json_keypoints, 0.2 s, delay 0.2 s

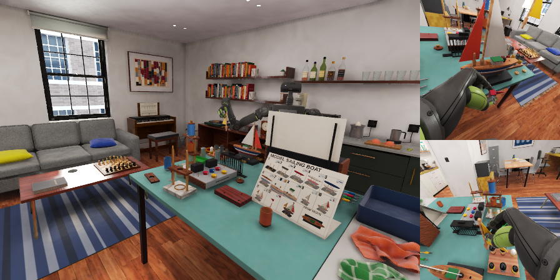R 417 -492 1168, 37 58 -73, 86 -51 3, 0, tips 16 42 124, 21 54 124, 3 53 122, -10 40 66, -21 39 60. L 319 -130 930, -38 -63 -68, -86 51 1, 2, tips 15 -35 124, 16 -60 125, 7 -45 62, -10 -43 56, -22 -42 51. Base. Camera 2138 198 1404, -87 -43 -24, -45 89 3
{"right": {"points": [372.7, -561.6, 1255.0, 408.3, -487.2, 1167.3, 425.5, -497.4, 1167.9], "thumb": [15.8, 42.1, 123.7], "index": [21.4, 54.3, 123.6], "middle": [3.4, 52.5, 121.8], "ring": [-9.6, 39.9, 66.3], "little": [-21.3, 39.1, 59.6]}, "left": {"points": [364.6, -53.8, 1010.9, 309.4, -123.9, 929.8, 328.8, -135.3, 929.6], "thumb": [15.4, -35.3, 124.3], "index": [15.8, -60.1, 125.2], "middle": [6.6, -45.4, 62.2], "ring": [-10.4, -42.9, 55.6], "little": [-22.0, -41.8, 50.8]}, "base": [0.0, 0.0, 0.000]}

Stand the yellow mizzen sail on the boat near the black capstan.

{"right": {"points": [354.1, -492.3, 1191.8, 375.1, -414.2, 1102.6, 393.9, -421.1, 1103.2], "thumb": [17.0, 61.1, 115.2], "index": [20.5, 45.2, 119.6], "middle": [4.5, 44.7, 117.5], "little": [-20.9, 38.4, 59.4]}, "left": {"points": [363.0, -57.6, 1009.0, 309.0, -128.2, 927.8, 326.3, -138.4, 927.6], "thumb": [16.1, -46.7, 120.4], "index": [17.6, -48.8, 121.4], "middle": [6.6, -44.9, 62.4], "ring": [-10.6, -43.1, 55.2], "little": [-21.4, -41.3, 51.2]}, "base": [0.0, 0.1, 0.000]}
